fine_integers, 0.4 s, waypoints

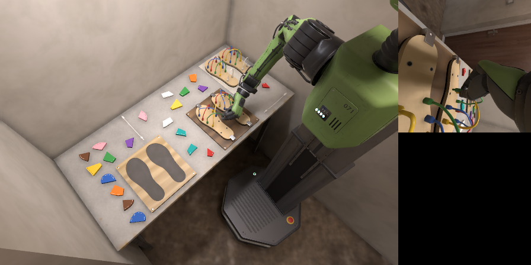R 115 -390 72, 64 -34 -69, 47 88 1, 0, tips 15 39 125, 16 54 126, 6 44 67, -10 41 59. Base. Camera 586 109 1105, -27 -41 -87, -85 53 1
11502,-39035,7227,5792,22770,-2360,0,1509,3908,12494,1616,5440,12589,619,4410,6716,-1037,4129,5935,0,0,0

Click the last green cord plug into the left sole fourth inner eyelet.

12390,-40113,7417,5460,20550,-1668,0,1511,4761,12219,1727,4628,12310,616,4407,6701,-1036,4133,6025,0,0,-11
